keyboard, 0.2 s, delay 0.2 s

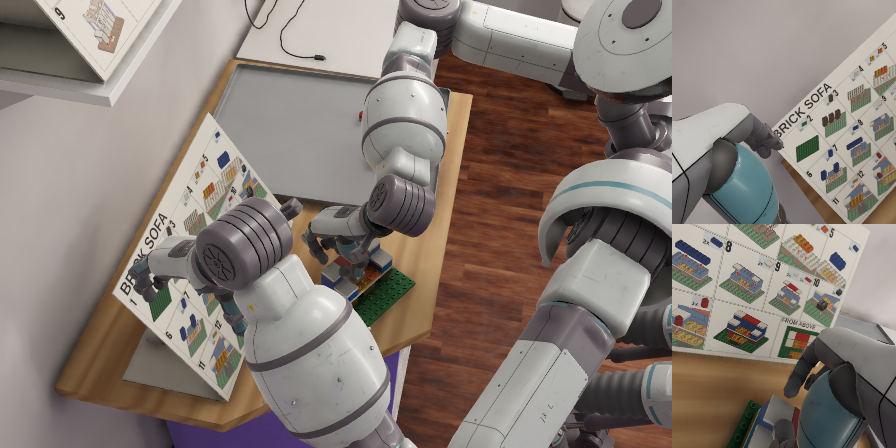R 3 1103 873, -2 100 -4, -73 2 68, 16, tips 24 32 134, 27 81 135, 9 55 79. L -189 880 630, 0 100 0, 87 0 -49, 119, tips 21 14 152, 30 -130 154, 6 -130 154. Base. Camera 1183, 0 75 66, 100 -1 0

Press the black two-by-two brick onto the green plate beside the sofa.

R> d6 r5 w23 q8 z13 thumb 0 -1 0 index 0 1 0 middle 0 -1 3
